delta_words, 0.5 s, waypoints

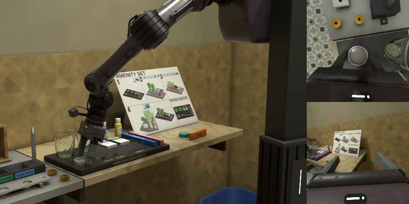R 591 250 1976, -95 7 29, 30 3 95, 110. L -233 454 1386, -28 94 -17, -52 0 86, 65. Base. Camera 1290, 0 18 98, 100 0 0

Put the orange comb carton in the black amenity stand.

R right 0 tipaway 0 L right 2 up 13 away 3 tipaway 0 open 7 B500500500
